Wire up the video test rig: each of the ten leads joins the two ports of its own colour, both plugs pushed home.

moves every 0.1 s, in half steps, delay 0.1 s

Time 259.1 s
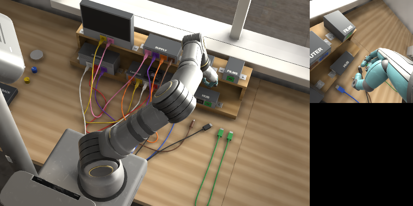C556 R555799472475595520588531465011t514522590i514556592m505536562e525720398

B499482500
hold
hold
hold
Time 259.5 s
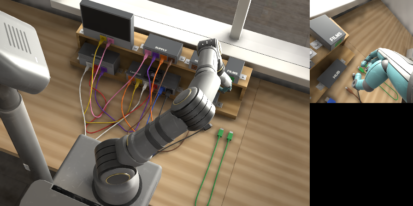C556 R561798469475595520588531465011t514522590i514556592m505536562e529720396

hold
hold
hold
hold
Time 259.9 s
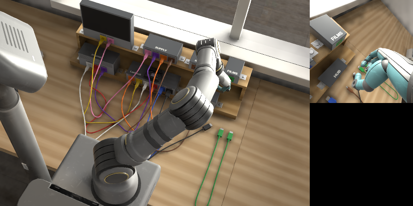C556 R561798470475595520588531465011t514522590i514556592m505536562e529720396

Rt501499501i500501502m500500501
Rt501495507i500508508m499501510
Rt500483513i501520513m499510528
Rt500474513i504528511m499535540
Rt500472506i504522505m501547532
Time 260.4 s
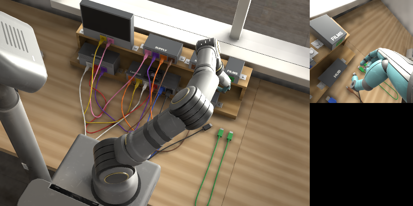C556 R561798470475595520588531465029t515513600i514571603m504539581e529720396

Rt498482500i505512499m501544515
Ri503504499m501526503
hold
hold
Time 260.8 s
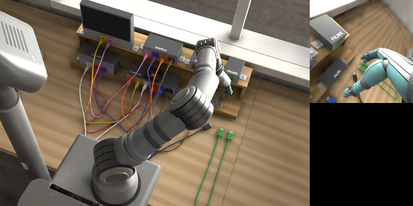C556 R561798470475595520588531465081t513490603i520589604m505588606e529720396

R482506500498500496500t500509501i500493501m500494500
R458516498495498490500t500515502i500488501m500489500
R427530497494496480500t500516501i500488500m500489499
R407544493491496475500t500514501i500489500m500489500
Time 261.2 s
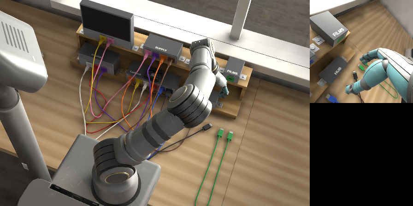C556 R556800469478596518590527465068t513500604i520580606m505581606e527719396

R399560490491498471500t500511500i500489500m500488500e468490545
R402576488489500469500t500512500i500488500m500488500e478510561
R423590490491500473500t500512500i500489500m500488500e491532569
R445598491494500479500i500489500m500488500e499548570
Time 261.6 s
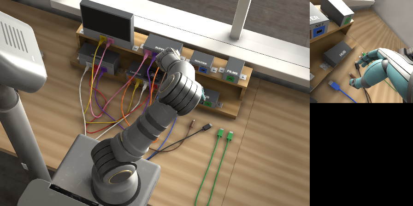C556 R540812467496599512593508465040t513514605i520566605m505567605e522716404

R469588495t501512497i500493499m500493498
R486568497t500501500i500498500m500499500
R496538498500500498500t500503499i500498499m500498499
Rt502519493i499489497m500489497
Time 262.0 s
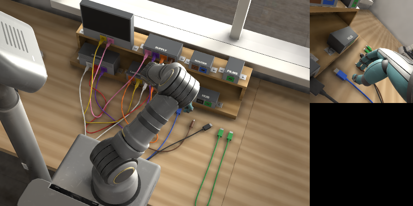C556 R534827466503599510594500465023t513523604i520558605m505560605e522724414

Rt500499500i500499500m500499500
R500500500t500504499i500498500m500499500
Rt499488503i501505502m500504502
hold
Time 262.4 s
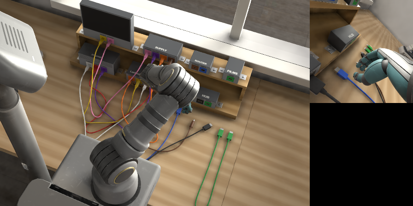C556 R534828466504599510594500465014t513529603i520554604m505556604e522726416

hold
R499514508
R498530516
R498544518
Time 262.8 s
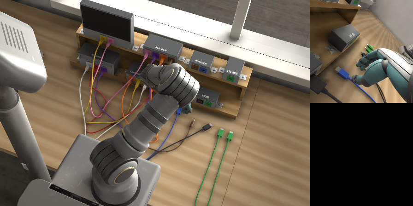C556 R534829467504599510594500465022t513522604i520557605m505557605e522726416

R499548512
R501542506
R500532502
R502518500
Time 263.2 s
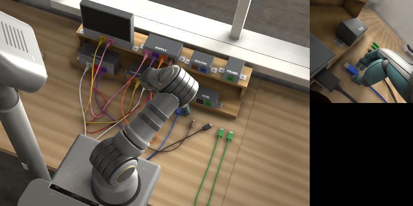C556 R534837469504599510594500465023t513521604i520557605m505557605e523733421

hold
hold
R500500500
Rt500504501i500494500m500496501
hold
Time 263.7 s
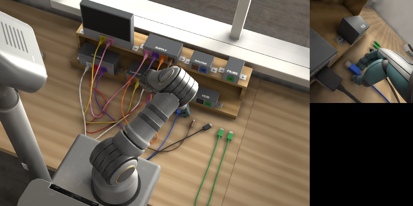C556 R534839469504599510594500465022t513521604i520557606m505557605e523734422

Rt500505500i500494500m500496500
Rt500506500i500494500m500494500
Rt500506500i500494500
Rt500501500i500499500m500495500
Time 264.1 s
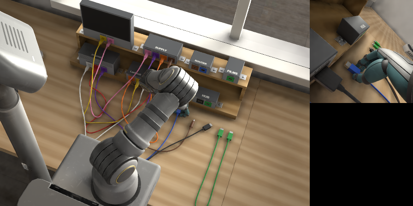C556 R534839469504599510594500465011t513526605i521550606m505550605e523734422

Rt500500499i499500499m500495500
Rt500508498i499494498m500498499
Rt501517495i498489497m500496498
Rt502524492i497486496m500493496
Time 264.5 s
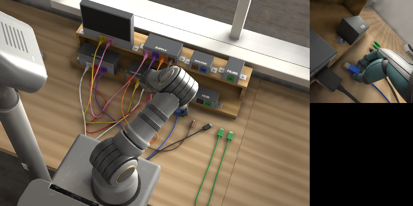C556 R534839469504599510594500465010t512526605i521549606m505548605e523734422

Rt503525490i497486494m499491495
Ri497486494
R500502500
hold
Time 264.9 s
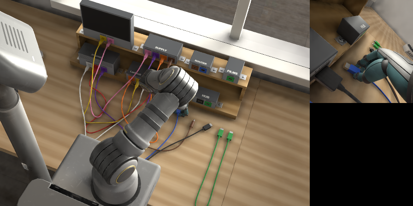C556 R533839469504599510594500465007t511528605i521549606m504548605e523734422

hold
Rt503521492i497488496m500493497
Rt502510496i498496498m500499498
Rt502498499i500505499m501506500
R502502500t501493500i500508499m501509500
Rt501492500i500508499m501509501
Ri499506499m500508501
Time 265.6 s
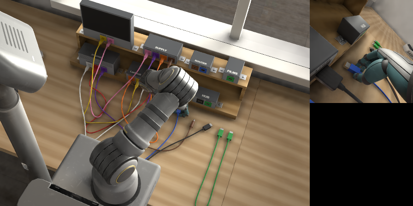C556 R533839469504599510594500465013t512526604i521553605m505552604e523734422

Ri499502500
Rt500499500m500505501
Rt500501500
Ri500499500
Rm500502502
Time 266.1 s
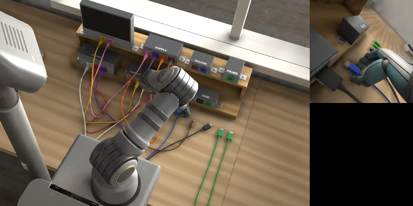C556 R534839469504599510594500465024t513521604i520557605m505559604e523734422

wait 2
R500488498e505494491
R500474496
R497458492m500500501
R497450490m500498499
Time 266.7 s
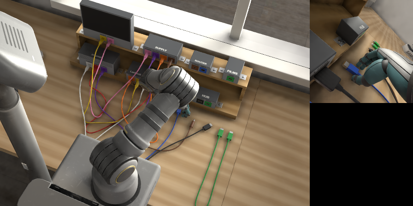C556 R533837469504599510594500465024t513522604i520557605m505560606e523733421

R497454488m500497499
R497462490
R499478492
hold
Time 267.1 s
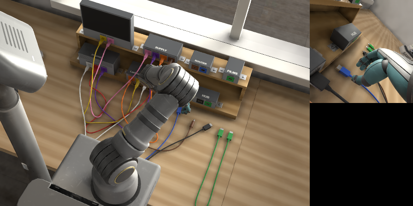C556 R533828467504599510594500465023t513522604i520557605m505557606e522726416

hold
hold
R503514510500492500500
R506530516500486500500
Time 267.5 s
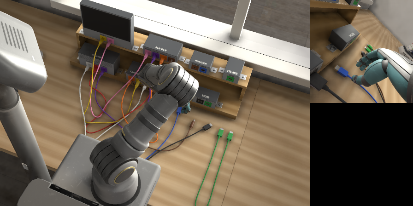C556 R533828467504599510594500465023t513522604i520557605m505557606e522725416

R508544517500484500500e512534517
R505548512500488500500
R503542506
R502532502
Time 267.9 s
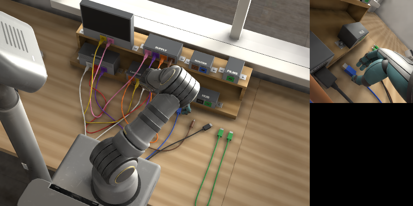C556 R534835469503599510596500474023t513522604i520557605m505557606e523730419

R502518500
hold
R500502500
Rt500502500i500498500m500497500
Rt500504500i500496500m500495500
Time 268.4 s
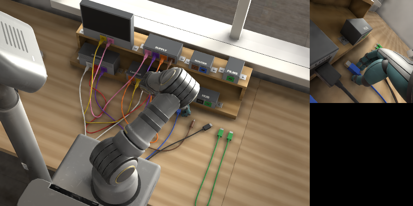C556 R534839469503599510597500474023t513522604i520557605m505557605e524733421

Rm500495500
Rt500504500i500496500m500495500
Rt500504500i500496500m500495500
Ri500496500m500495500
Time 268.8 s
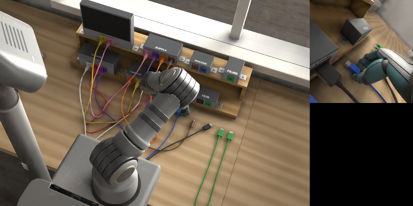C556 R534839469503599510597500474014t513526604i520553605m505552605e524733421

Rt500499500i500499500m500495500
Rt500503499i499499499m500499499
Rt501512496i499495498m500497498
Rt502520493i498491497m499494496
